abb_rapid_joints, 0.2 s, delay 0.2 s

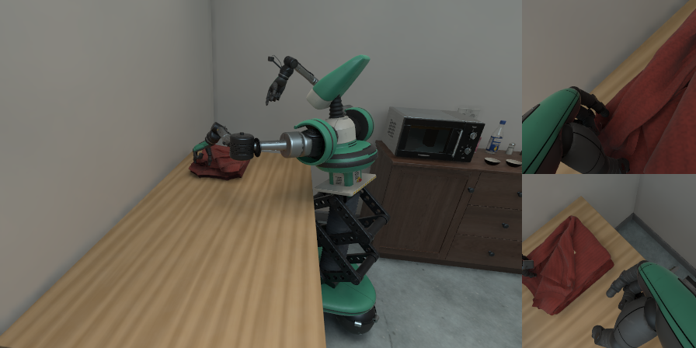R joints 128 27 -70 92 104 -97 114, 461 35 1167, -22 64 -73, 76 -36 -54, 27, tips 15 18 124, 15 76 125, 6 43 74, -10 40 66, -21 39 59. L joints 106 65 -96 95 58 -67 65, 624 366 857, 0 0 -100, -89 -45 0, 42, tips 15 -9 125, 15 -89 126, 7 -44 71, -10 -40 63, -21 -39 57. Torso joints 162. Base. Camera -498 1199 1434, 59 -69 -42, -75 -66 4
T_ROB_R: MoveAbsJ [127.9,27.2,-70.0,92.3,104.4,-96.6,114.1], vmax, fine, tool0;
T_ROB_R: g_MoveTo 27.2;
T_ROB_R: Set_thumb [14.8,17.7,124.1];
T_ROB_R: Set_index [15.2,76.5,125.4];
T_ROB_R: Set_middle [6.4,43.3,74.0];
T_ROB_R: Set_ring [-10.1,40.2,65.6];
T_ROB_R: Set_little [-21.3,38.7,59.4];
T_ROB_L: MoveAbsJ [106.1,65.0,-96.4,95.4,57.8,-67.3,65.0], vmax, fine, tool0;
T_ROB_L: g_MoveTo 42.3;
T_ROB_L: Set_thumb [15.2,-9.2,125.3];
T_ROB_L: Set_index [14.8,-89.3,126.1];
T_ROB_L: Set_middle [6.6,-43.5,71.1];
T_ROB_L: Set_ring [-9.9,-40.1,63.0];
T_ROB_L: Set_little [-21.1,-39.3,56.8];
Set_torso [162.2];
Set_base [0.0,0.0,0.0];

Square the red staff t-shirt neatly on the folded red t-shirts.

T_ROB_R: MoveAbsJ [127.9,27.1,-70.0,92.2,104.3,-96.6,114.1], vmax, fine, tool0;
T_ROB_R: Set_thumb [14.9,17.6,124.1];
T_ROB_R: Set_middle [6.3,43.3,73.8];
T_ROB_R: Set_ring [-9.7,40.1,65.3];
T_ROB_R: Set_little [-20.9,38.7,59.4];
T_ROB_L: MoveAbsJ [106.2,64.7,-96.2,94.7,58.9,-67.7,64.2], vmax, fine, tool0;
T_ROB_L: g_MoveTo 42.6;
T_ROB_L: Set_thumb [15.4,-6.8,124.8];
T_ROB_L: Set_index [15.1,-86.9,125.7];
T_ROB_L: Set_middle [6.6,-43.6,68.4];
T_ROB_L: Set_ring [-9.8,-40.9,60.7];
T_ROB_L: Set_little [-20.6,-39.8,54.8];
